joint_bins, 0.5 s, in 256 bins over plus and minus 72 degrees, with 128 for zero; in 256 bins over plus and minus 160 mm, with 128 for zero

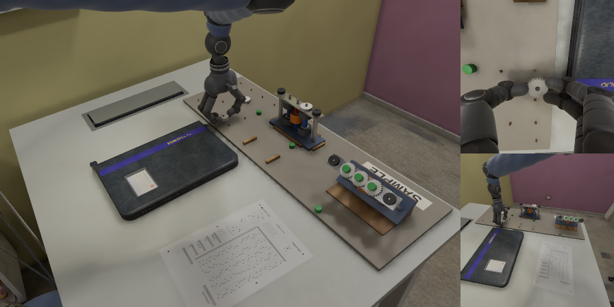R joints 76 62 -101 95 -67 -8 -13, 687 -501 36, -1 2 -100, -71 70 2, 26, tips 0 -26 158, 15 22 160, -15 22 160. Torso joints 793. Base. Camera -230 -836 705, 72 25 -65, 27 -96 -7

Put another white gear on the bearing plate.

138 139 129 126 119 136 114 18 128 128 128 128 128 128 128 128 128 128 128 128 128
